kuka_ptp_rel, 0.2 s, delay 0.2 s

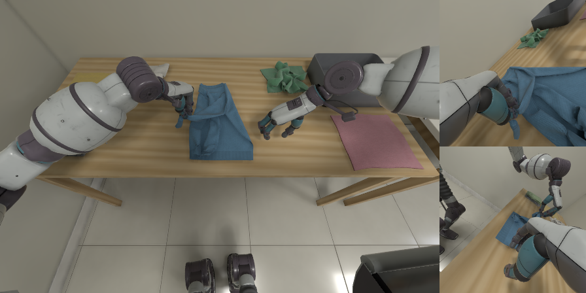R joints 125 73 -120 121 111 -43 -54, 526 -254 873, 0 0 -100, 8 100 0, 44, tips 22 26 154, 30 90 155, 6 91 154. L joints 73 44 -56 120 45 -74 32, 657 77 884, -1 1 -100, -86 51 1, 0, tips 19 -48 153, 32 -61 155, 6 -64 155. Torso joints 443. Base. Head -6 60. Camera 201 -7 1381, 50 -5 -86, -11 -99 0

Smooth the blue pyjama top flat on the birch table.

R: PTP_REL {A1 -0.38, A2 -1.87, A3 -0.38, A4 0.60, A5 -1.90, A6 1.86, A7 2.79}
R: GRIP(44.8)
L: PTP_REL {A1 0.45, A2 0.19, A3 0.13, A4 -1.28, A5 1.32, A6 0.84, A7 -1.78}
SET_torso({t1 -1.6})
